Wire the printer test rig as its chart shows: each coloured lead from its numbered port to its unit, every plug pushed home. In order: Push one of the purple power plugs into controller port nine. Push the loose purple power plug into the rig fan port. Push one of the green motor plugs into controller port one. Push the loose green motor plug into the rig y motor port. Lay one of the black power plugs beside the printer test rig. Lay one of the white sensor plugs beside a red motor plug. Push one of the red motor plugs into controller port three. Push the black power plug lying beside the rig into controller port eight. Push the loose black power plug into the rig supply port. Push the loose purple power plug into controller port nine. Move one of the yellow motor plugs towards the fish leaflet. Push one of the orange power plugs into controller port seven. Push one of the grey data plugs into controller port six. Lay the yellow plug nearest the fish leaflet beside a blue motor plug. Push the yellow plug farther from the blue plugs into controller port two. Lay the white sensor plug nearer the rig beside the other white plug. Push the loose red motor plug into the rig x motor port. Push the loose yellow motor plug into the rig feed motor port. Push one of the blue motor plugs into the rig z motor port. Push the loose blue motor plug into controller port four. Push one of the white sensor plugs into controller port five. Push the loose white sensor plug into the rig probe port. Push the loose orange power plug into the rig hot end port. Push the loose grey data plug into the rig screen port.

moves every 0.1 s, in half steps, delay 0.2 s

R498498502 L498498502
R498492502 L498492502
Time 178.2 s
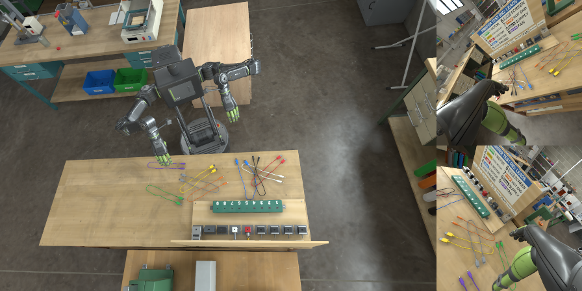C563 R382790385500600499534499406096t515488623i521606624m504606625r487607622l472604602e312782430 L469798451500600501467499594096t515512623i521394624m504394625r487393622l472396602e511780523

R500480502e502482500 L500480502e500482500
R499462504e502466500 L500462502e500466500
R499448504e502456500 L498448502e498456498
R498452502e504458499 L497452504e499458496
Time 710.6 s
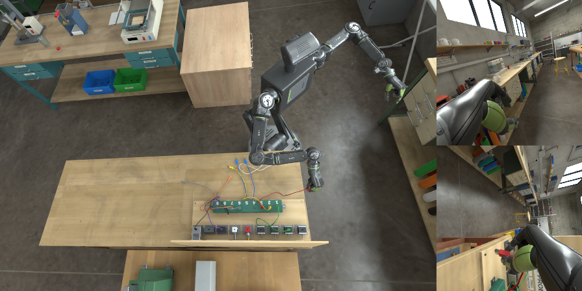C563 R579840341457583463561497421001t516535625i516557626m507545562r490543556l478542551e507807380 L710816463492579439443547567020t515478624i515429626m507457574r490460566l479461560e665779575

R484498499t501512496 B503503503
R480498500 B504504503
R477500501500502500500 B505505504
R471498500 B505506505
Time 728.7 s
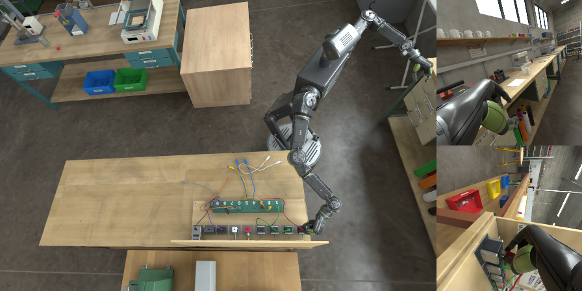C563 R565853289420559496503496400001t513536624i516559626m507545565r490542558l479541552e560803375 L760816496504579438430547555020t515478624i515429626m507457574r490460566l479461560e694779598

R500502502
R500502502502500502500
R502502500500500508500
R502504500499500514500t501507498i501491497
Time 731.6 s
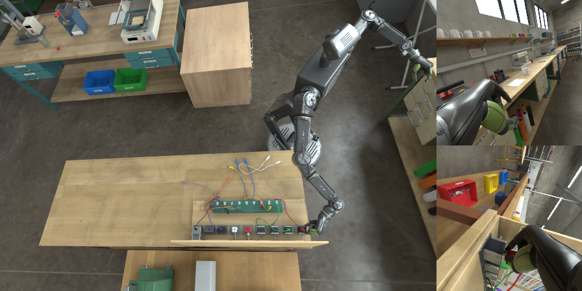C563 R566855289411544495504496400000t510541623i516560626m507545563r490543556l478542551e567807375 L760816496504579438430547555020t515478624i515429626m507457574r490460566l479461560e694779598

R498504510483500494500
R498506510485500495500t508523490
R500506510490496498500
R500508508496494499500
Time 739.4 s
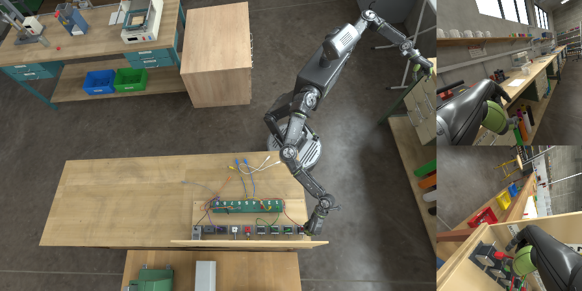C563 R567845289450587499501500400009t515530624i516565626m506544574r490541564l478540557e548794377 L760816496504579438430547555020t515478624i515429626m507457574r490460566l479461560e694779597

Rr500499501
Rt500501500
Rl501499501
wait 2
R493496503
R489496504
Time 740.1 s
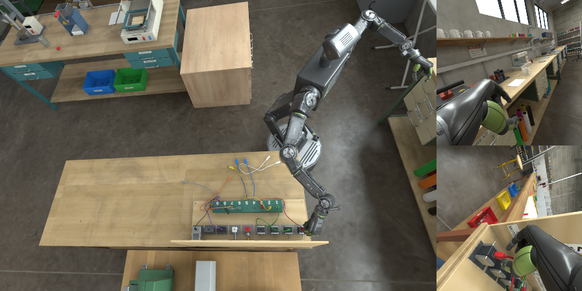C563 R567845289450587499501500400010t515529624i515565625m506544574r490540566l479539560e548794377 L760816496504579438430547555020t515478624i515429626m507457574r490460566l479461560e694779597

R491498502
hold
R500498502
hold
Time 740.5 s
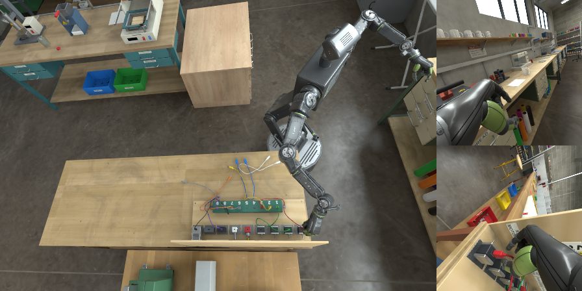C563 R565845289450587499501500400010t515529624i515565625m506544574r490540566l479539560e547794377 L760816496504579438430547555020t515478624i515429626m507457574r490460566l479461560e694779597

Rt500504500i500496500
hold
Rt500504500i501496500
R499498504t500504500i501496500
Rt500504500i501496500
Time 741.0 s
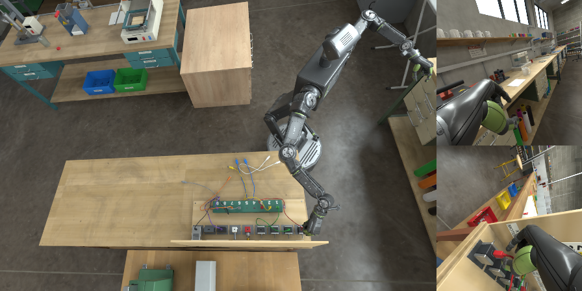C563 R565845289450587499501500400005t515532624i515562626m506544574r490540566l479539560e547794377 L760816496504579438430547555020t515478624i515429626m507457574r490460566l479461560e694779597

Rt500504500i500496500
Rt500504500i500496500
Rt500504500i500496500
Rt500504500i501495500
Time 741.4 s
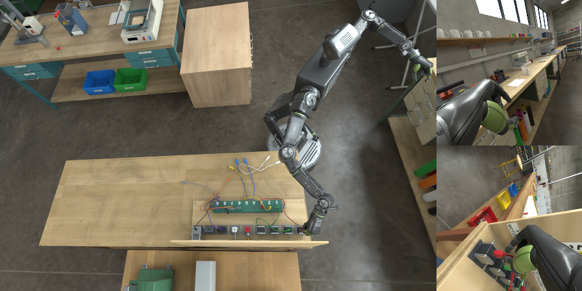C563 R565845289450587499501500400000t515537624i516557626m506544574r490540566l479539560e547794377 L760816496504579438430547555020t515478624i515429626m507457574r490460566l479461560e694779597

Rt500504500i501495500
Rt500505500
Rt500506500i500499500
Rt500504498i500495498
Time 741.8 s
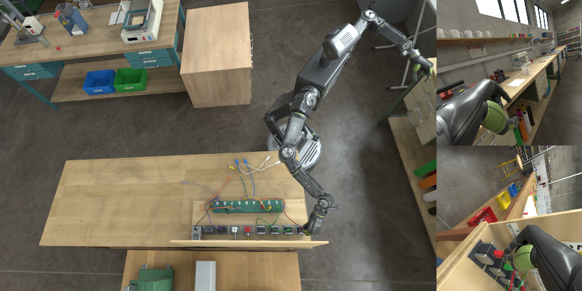C563 R565845289450587499501500400000t515540625i517554626m506544574r490540566l479539560e547794377 L760816496504579438430547555020t515478624i515429626m507457574r490460566l479461560e694779597

Rt501505498i501493498m500500498r500501498l500500498
Rm500500497r500500497
Rm500500497l500500497
Rm500500497r500500497
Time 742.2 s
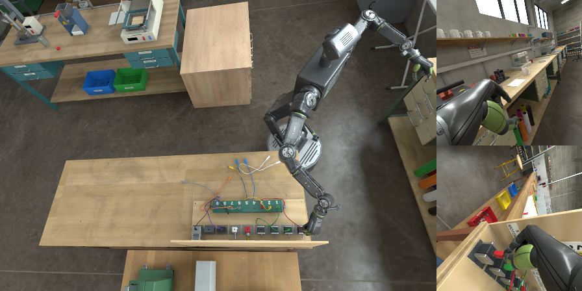C563 R565845289450587499501500400000t515541625i517552626m506544572r490540564l479539558e547794377 L760816496504579438430547555020t515478624i515429626m507457574r490460566l479461560e694779597

Rt501506498m500500497l500501498
Ri500495498
Rr499501499
Rt501507498i501493498
Rt501506498i501494498
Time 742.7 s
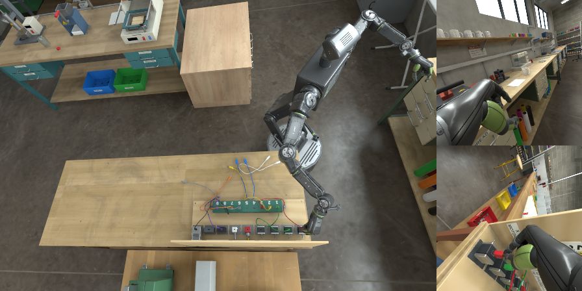C563 R565845289450587499501500400000t515541625i517552626m506544569r490540562l479540556e547794377 L760816496504579438430547555020t515478624i515429626m507457574r490460566l479461560e694779597

hold
hold
R499504504
R501514506
R501518506
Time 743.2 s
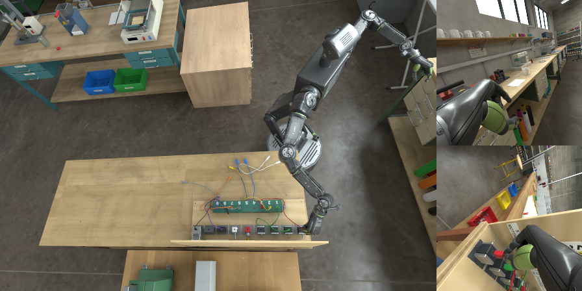C563 R565846289450587499501500400000t514541625i517552626m506544568r490541561l478540555e547794377 L760816496504579438430547555020t515478624i515429626m507457574r490460566l479461560e694779597

R501522506i501493498
R499528506
R497534505
R497534504r500500499l500500499
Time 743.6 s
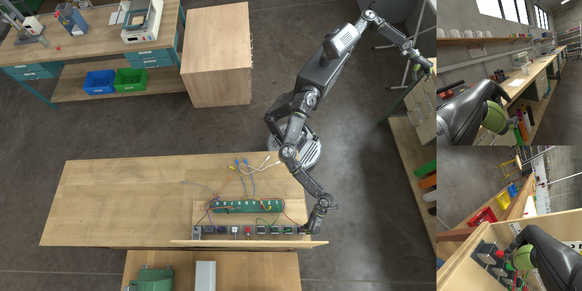C563 R566847290450587498501498400000t514541624i516552626m506544568r490541561l478540555e547794377 L760816497504578438430547554020t515478624i515429626m507457574r490460566l479461560e694779597

R496532501t501507498i501493498m500500499r500501499
R496520501i501492497r500501498
R496508499m500500498l501500499
R496502497
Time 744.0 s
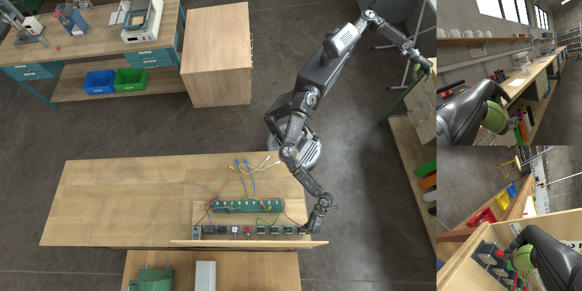C563 R566847290450587498501498400000t514541625i517551626m506544568r490541560l478540555e547795377 L760816497504578438430547554020t515478624i515429626m507457574r490460566l479461560e694779597

R496498499
hold
R498498502
hold
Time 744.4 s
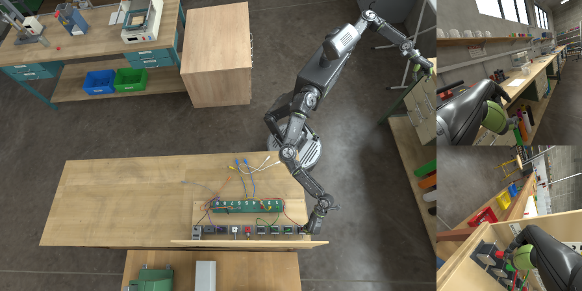C563 R566847289450587499501500400000t515541625i517551625m506544566r490542559l479540554e547794377 L760816496504579438430547555020t515478624i515429626m507457574r490460566l479461560e694779597

hold
R497504504t500506498i501494498
R499512504m500500501
R499518504r500500501l500500501
R499524506
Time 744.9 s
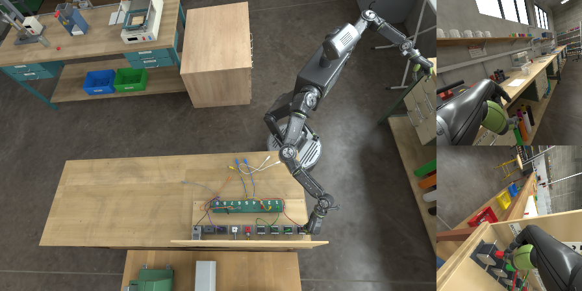C563 R566847289450587499501499400000t515541625i517551625m506544566r490542559l479540554e547794377 L760816496504579438430547555020t515478624i515429626m507457574r490460566l479461560e694779597

R497530505m500500501
R497534504i501492498
R495528503t501506498r500500499l501500499
R493524505m500500499
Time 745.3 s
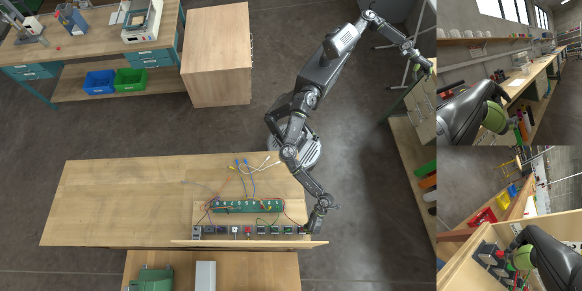C563 R567848290450587498501498400000t515542624i516552626m506544567r490542560l478540555e547795377 L760816497504578438430547554020t515478624i515429626m507457574r490460566l479461560e694779597

R493514503
R494502501
R494496499
R494492499
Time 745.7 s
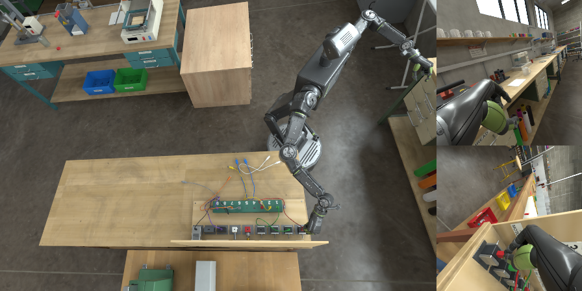C563 R567849290450587498501498400000t514542624i516552626m506544567r490542559l479540554e547795377 L760816497504578438430547554020t515478624i515429626m507457574r490460566l479461560e694779597

R494492501
Ri501493498
R496494501
hold
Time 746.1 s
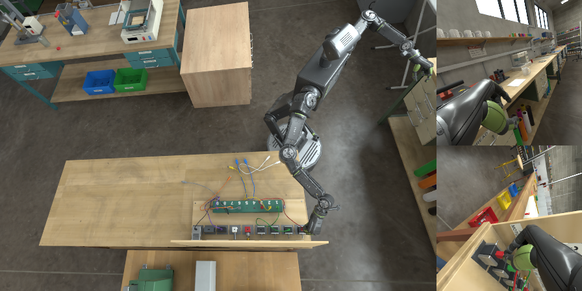C563 R566848289450587500501500400000t514541625i517551625m506544567r490541559l479540554e547795377 L760816496504579438430547555020t515478624i515429626m507457574r490460566l479461560e694779597

hold
R500498502t501503499i500498499m500500501r500500501l500500501
R501498504t501494500i499508500m500500505r500499504l500500503
Rt500488500i498515500m500500506r500499505l500499503
Rt501488500m500500506r500500504
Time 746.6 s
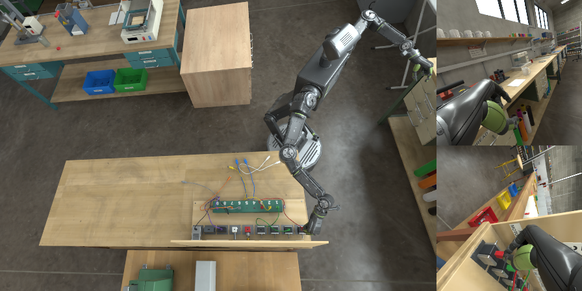C563 R566848289450587500501500400000t514541625i517551626m506544567r490541560l479540554e547795377 L760816496504579438430547555020t515478624i515429626m507457574r490460566l479461560e694779598

R506492501i499509500m500500502r500500502l500500502
R512486500t500496500m500500501r500500502l500500502
R524472501
R532458503
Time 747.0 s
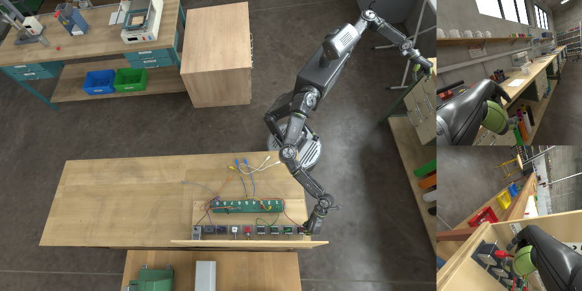C563 R567847289450587500501500400011t515528624i515565625m506544574r490541565l478539558e548795377 L760815496504579438430547555020t515478624i515429626m507457574r490460566l479461560e694779597

R532444503l501500501
R529438506500498498500
R533444519496490491500
R536454534492482480500
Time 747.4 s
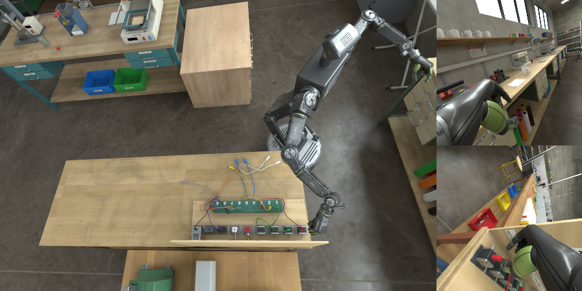C563 R573839289450587499501500400012t515527625i515566625m506544574r490541566l478539559e551794376 L760816496504579438430547555020t515478624i515429626m507457574r490460566l479461560e694779597

R542468545491478476500
R547478551491476474500
R551486551494476472500
R551486549494476472500
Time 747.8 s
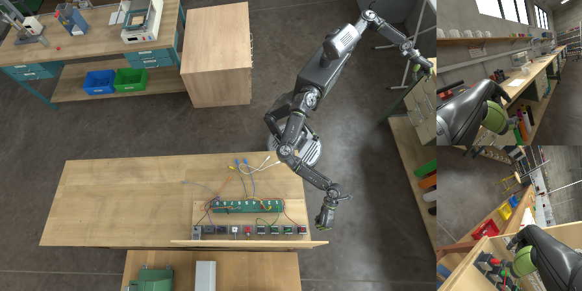C563 R581830295461592490512494401012t515527625i515566625m506544574r490541566l479539559e542789378 L760816496504579438430547555020t515478624i515429626m507457574r490460566l479461560e694779598

R553486550496476473500
R551486549497474473500
R549486549497474473500
R547486549499474473500e473466521
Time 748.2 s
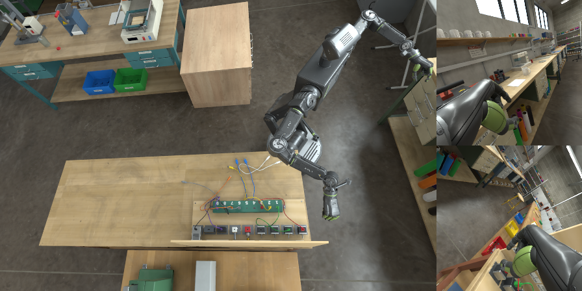C563 R595827306485597479529484406012t515527625i515566625m506544574r490541566l479539559e531777384 L760816496504579438430547555020t515478624i515429626m507457574r490460566l479461560e694779597

R549486549499474473500
R549484547499474473500
R548486545501474474500
R548486545503472474500
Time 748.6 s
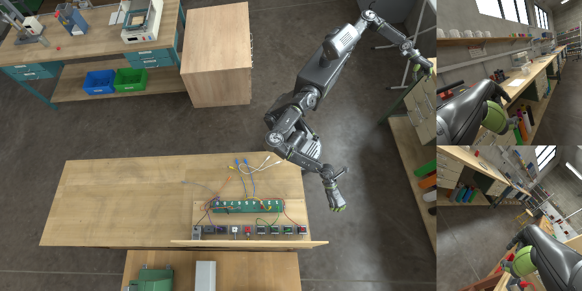C563 R606824316508597476543475413012t515527625i515566625m506544574r490541566l479539559e527771388 L760816496504579438430547555020t515478624i515429626m507457574r490460566l479461560e694779597

R550486545503472474500
R548488545503474476500
R550488545505472477500
R550486543505472477500
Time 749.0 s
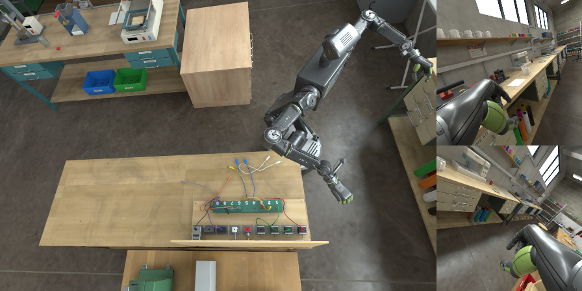C563 R618821326530594482554468423012t515527625i515566625m506544574r490541566l479539559e525768390 L760816496504579438430547555020t515478624i515429626m507457574r490460566l479461560e694779597

R550486543505472477500
R550488543507472477500
R547490538506474479500e508524489
R542490535506476481500e506538489
